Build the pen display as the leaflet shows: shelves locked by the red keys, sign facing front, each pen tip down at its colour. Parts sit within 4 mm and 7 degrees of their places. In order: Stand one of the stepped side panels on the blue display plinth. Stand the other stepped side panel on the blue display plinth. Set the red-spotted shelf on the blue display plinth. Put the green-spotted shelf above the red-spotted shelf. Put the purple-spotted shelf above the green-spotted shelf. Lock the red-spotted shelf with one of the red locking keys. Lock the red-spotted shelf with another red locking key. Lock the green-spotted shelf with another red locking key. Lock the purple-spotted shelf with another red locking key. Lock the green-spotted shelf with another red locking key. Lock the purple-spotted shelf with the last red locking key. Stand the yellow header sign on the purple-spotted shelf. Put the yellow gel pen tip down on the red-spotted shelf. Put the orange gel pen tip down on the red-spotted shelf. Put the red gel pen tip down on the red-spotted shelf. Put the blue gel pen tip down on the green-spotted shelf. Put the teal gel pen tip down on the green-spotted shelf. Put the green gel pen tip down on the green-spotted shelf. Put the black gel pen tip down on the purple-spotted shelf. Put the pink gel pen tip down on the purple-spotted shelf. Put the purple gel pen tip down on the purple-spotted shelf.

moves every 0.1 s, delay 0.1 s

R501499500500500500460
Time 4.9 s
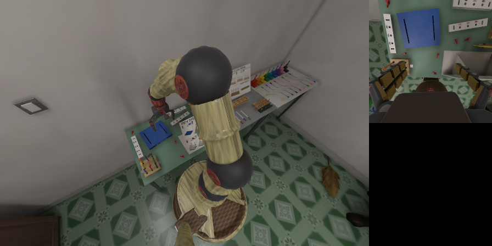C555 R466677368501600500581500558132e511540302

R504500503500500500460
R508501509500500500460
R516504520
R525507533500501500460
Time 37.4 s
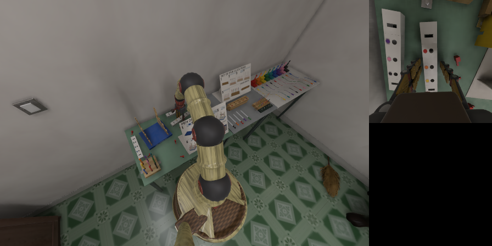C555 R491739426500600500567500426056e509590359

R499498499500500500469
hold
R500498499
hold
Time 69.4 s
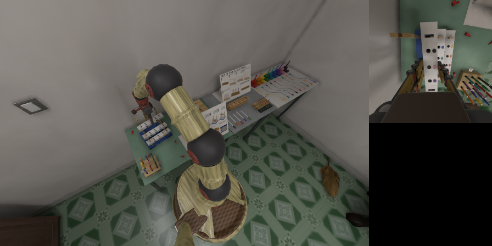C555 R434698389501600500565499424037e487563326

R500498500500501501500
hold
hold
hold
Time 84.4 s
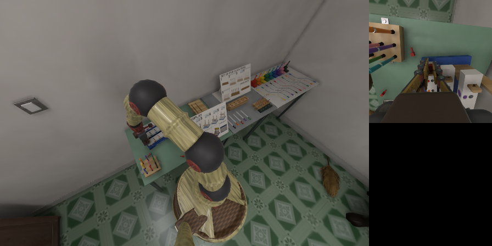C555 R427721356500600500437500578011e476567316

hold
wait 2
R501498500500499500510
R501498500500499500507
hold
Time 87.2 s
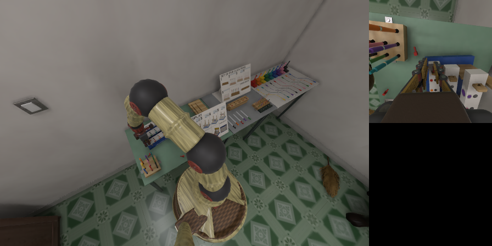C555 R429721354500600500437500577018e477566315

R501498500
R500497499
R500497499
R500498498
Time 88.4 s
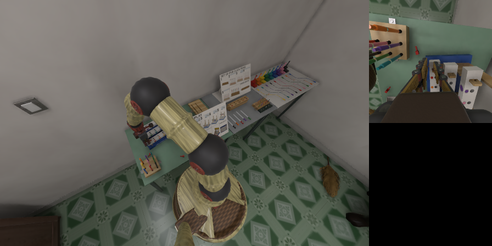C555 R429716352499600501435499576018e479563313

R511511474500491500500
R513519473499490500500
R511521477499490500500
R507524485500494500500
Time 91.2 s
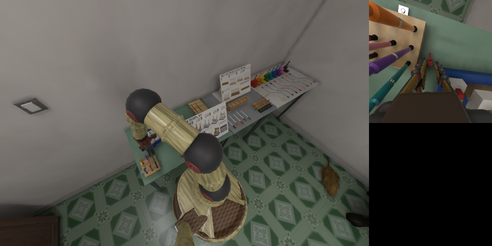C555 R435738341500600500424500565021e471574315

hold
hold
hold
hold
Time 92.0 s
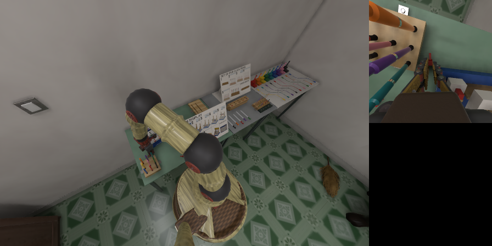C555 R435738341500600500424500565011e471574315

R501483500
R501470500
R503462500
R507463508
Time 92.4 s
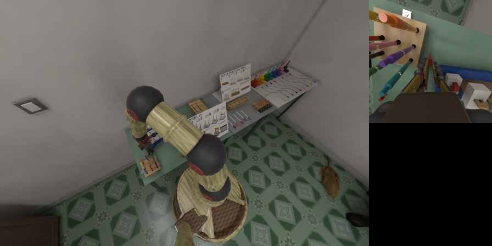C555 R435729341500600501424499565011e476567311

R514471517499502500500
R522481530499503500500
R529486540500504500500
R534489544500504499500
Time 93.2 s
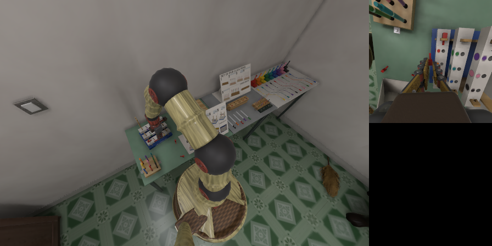C555 R455716369499600499431500573011e493561322

R535488545501504499500
R532489541501504499500
R528491536501504499500
R522497529501503499500
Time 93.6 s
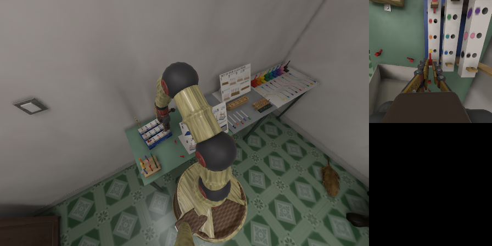C555 R467712386499600499435500576011e500561328

R516505521501502499500
R509514511
R504519504
R501518500
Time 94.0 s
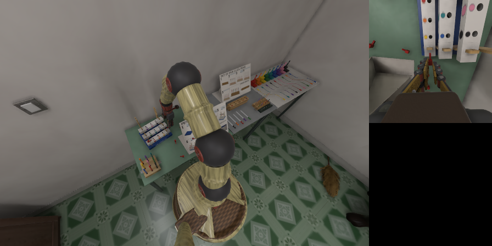C555 R471717392500600500437500577011e501565334

R500512499
R500506499
R501501499
hold
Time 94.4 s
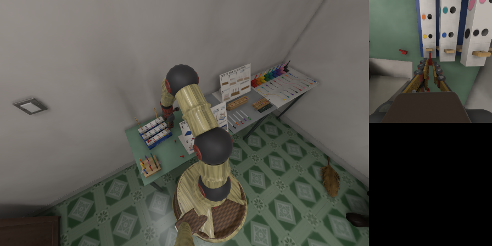C555 R471721392500600500437500577011e500567335

hold
hold
R500499499
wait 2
R500498499
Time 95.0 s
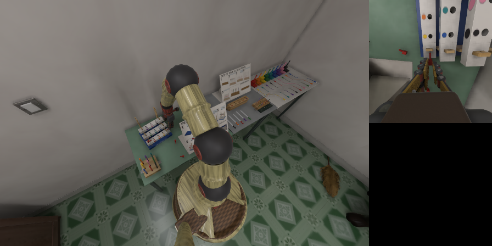C555 R471721392500600500437500577011e500567335

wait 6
R500499498
hold
R499500497
R498500496
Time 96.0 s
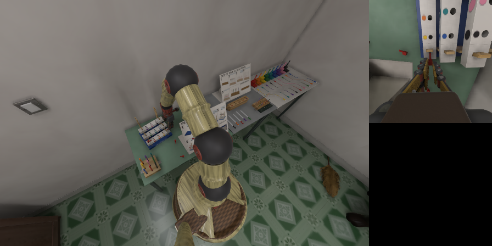C555 R471721391500600500437500577011e499567335

R497500495
R496499496
R496498496
R496498496
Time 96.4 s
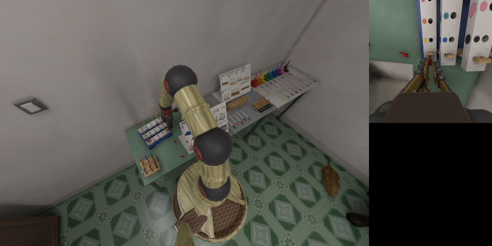C555 R469722390500600500437500577011e498567335

R497498496
R498499497
R499499498
hold
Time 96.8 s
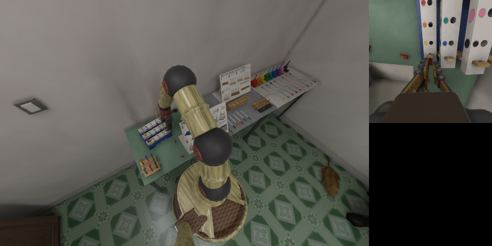C555 R468722389500600500437500577011e498567334

hold
hold
R501498499500500500510
R501498499500500500507
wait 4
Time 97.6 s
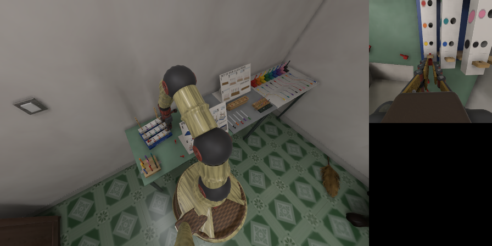C555 R468721388500600500437500577015e498567334

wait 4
R501499500
R502499501
R504498502
R505498503
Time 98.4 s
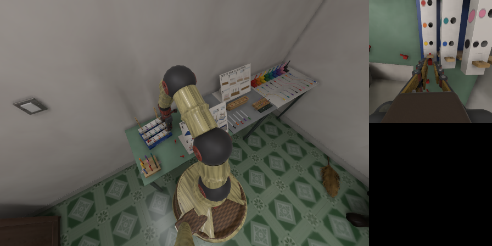C555 R468722389500600500437500577018e498567334

R506498502
R506499500
R506498498
R505498496
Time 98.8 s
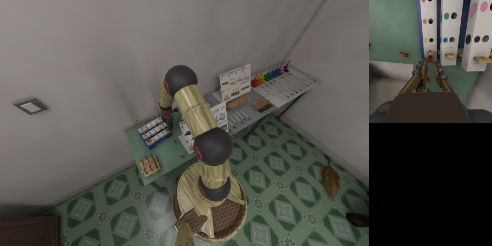C555 R470722389500600500437500577018e499567335

R504498495
R503499494
R500499494
R498499494
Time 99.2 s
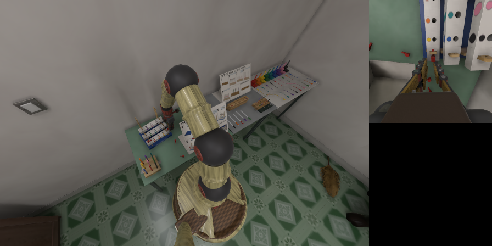C555 R471721388500600500437500577018e499566334

R497498495
R497498496
hold
hold
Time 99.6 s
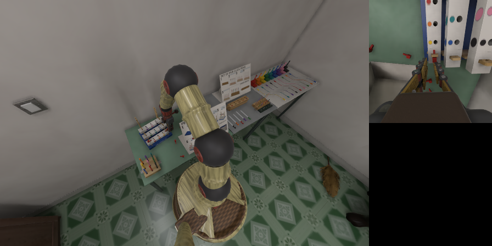C555 R470721386500600500437500577018e499566333

R502498501
hold
R502498501
hold
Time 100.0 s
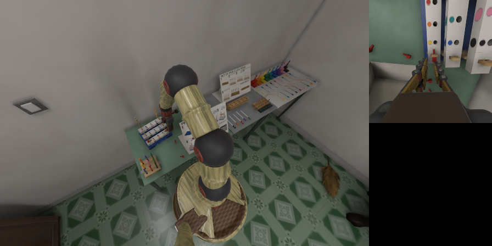C555 R470721387500600500437500577018e499566333

hold
hold
R501491499
R501482498
R503470493
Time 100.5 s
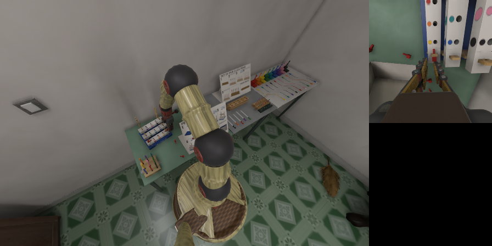C555 R470720386500600500437500577018e500564331

R507465484500501500508
R514472471500505500500
R519484459499509500500
R523496449499511500500
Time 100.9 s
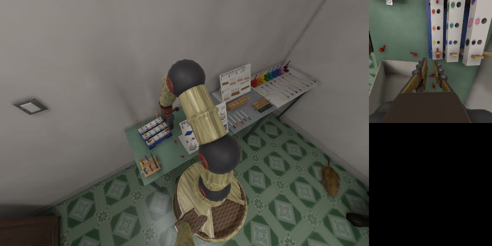C555 R474709379500600501440499580019e505555321

R524500446499511500500
R527505444499512500500
R529509447499515500500
R531515451499521500500
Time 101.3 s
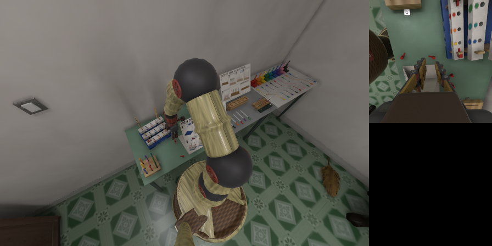C555 R483709358499600501454499589026e511550310

R532520455499527500500
R530522462499529500500
R526522469499527500500
R520520478499522500500
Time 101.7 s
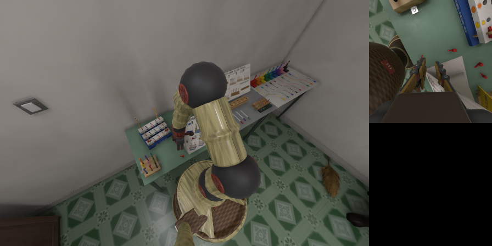C555 R495718342499600500489500599026e513551309

R514520485500516499500
R509522490500508499500
R507525492
R505521495
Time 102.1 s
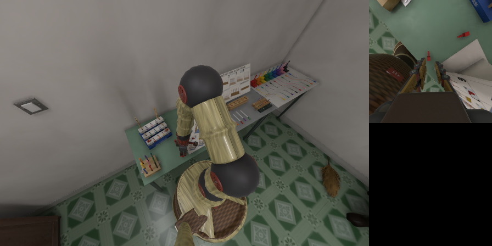C555 R500727336500600500508500600026e510557316

R503515497500500500500
R501506499
hold
hold
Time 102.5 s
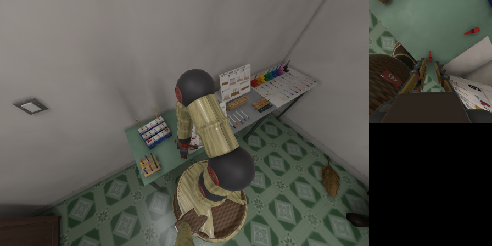C555 R501733334500600500508500600026e509561318

hold
R501499500
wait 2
R501499500
hold
R501499500
hold
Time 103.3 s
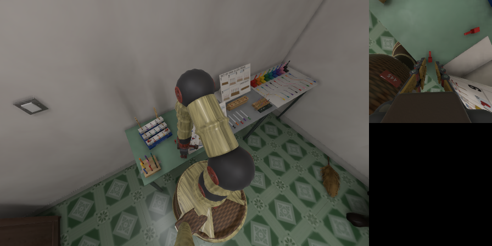C555 R501733335500600500508500600026e509561319

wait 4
R500505500
R499512499
R499514499
R500511499
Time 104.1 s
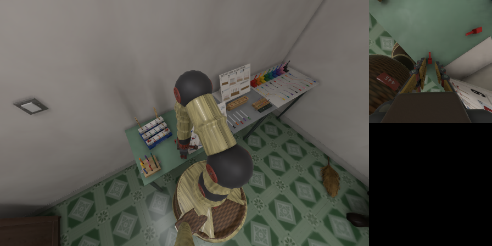C555 R501737335500600499508501600026e507564322

R500505499
R501501499
R501499499
R501499499500499501474
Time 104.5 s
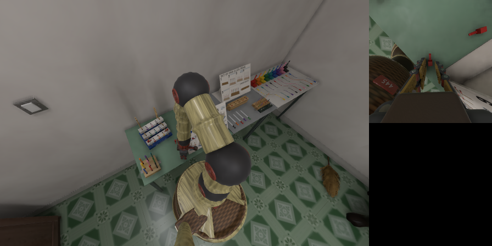C555 R501739335500600500508500600026e507566323

hold
hold
hold
hold
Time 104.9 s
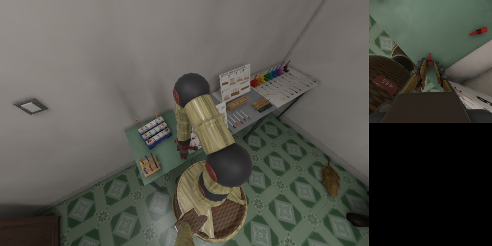C555 R500739335500600500507500600016e507566322

hold
hold
hold
hold
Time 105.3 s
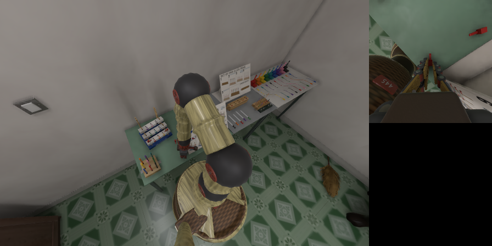C555 R500739335500600500507500600011e507566322

hold
hold
hold
R501492500
R500484501
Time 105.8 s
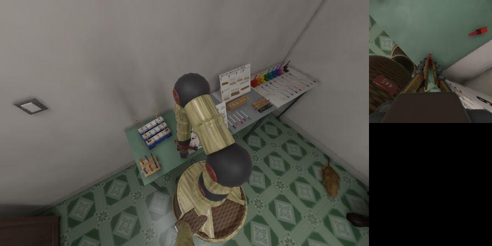C555 R500739335500600500507500600011e508565321

R497472504
R494466507500499500500
R489465515500494500500
R485469520500489499500
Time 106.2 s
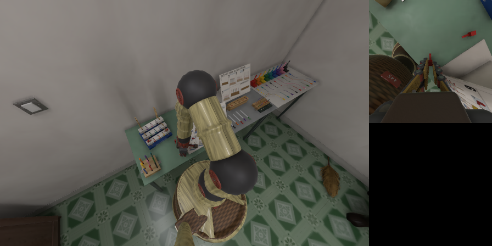C555 R499728337499600500506500600011e511556313

R478469528500485500500
R473467534500483500500
R471467538500482500500
R472470540500482500500
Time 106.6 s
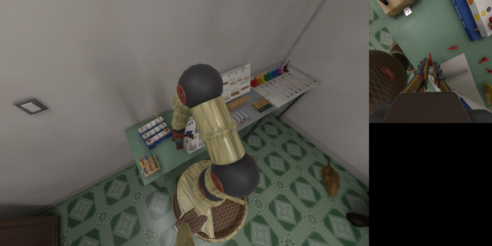C555 R489715349500600500485500599011e511551310

R473474543500483500500
R475478546500484501500
R476483549500485501500
R478488551500486501500
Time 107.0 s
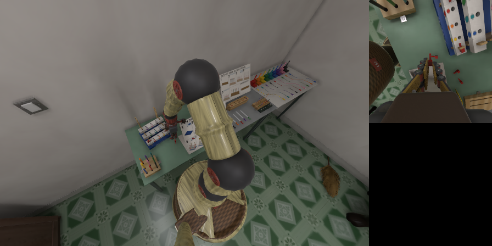C555 R478706366500600499462500592011e508551315

R479492552501487500500
R481494552501488500500
R483496547501489500500
R485498541501489501500
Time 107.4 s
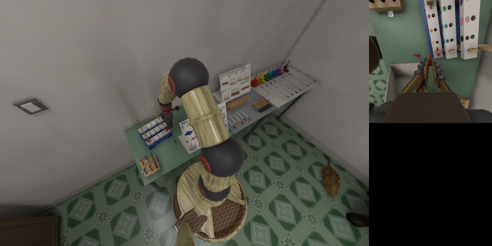C555 R470703387500600499446501584011e503557326

R488502532502491501500
R492508523501494501500
R495515514501497500500
R497518509
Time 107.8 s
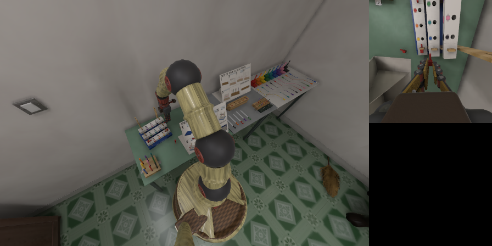C555 R465706399500600499437501578011e500563333

R499517504
R501512501
R501505499
hold
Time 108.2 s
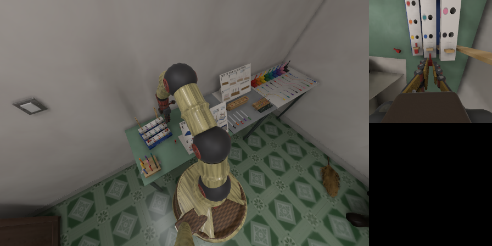C555 R465712400500600500437500577011e499567336

hold
R501499499
hold
hold
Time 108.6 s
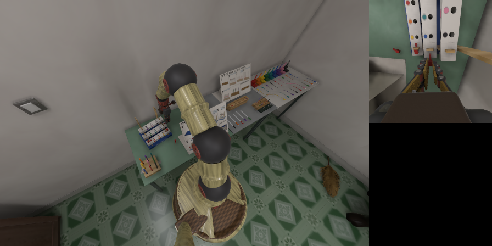C555 R464712400500600500437500578011e498567336

hold
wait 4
R500498498
hold
hold
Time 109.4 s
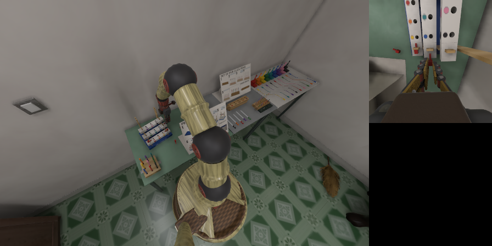C555 R464712400500600500437500578011e498567336

hold
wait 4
R500499499
R498500498
R497500497
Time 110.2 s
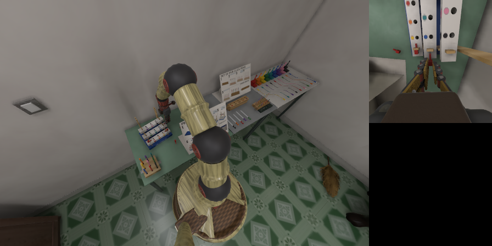C555 R464712400500600500437500578011e498567336

R496500496
R496499495
R496498495
R496498496
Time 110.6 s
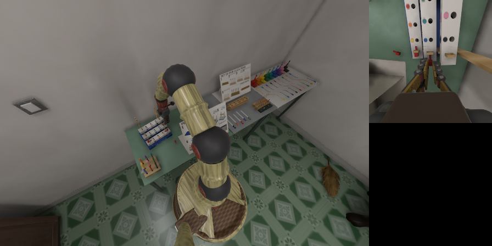C555 R462713398500600500437500578011e497567335

R497498496
R498498497
R498498497
hold
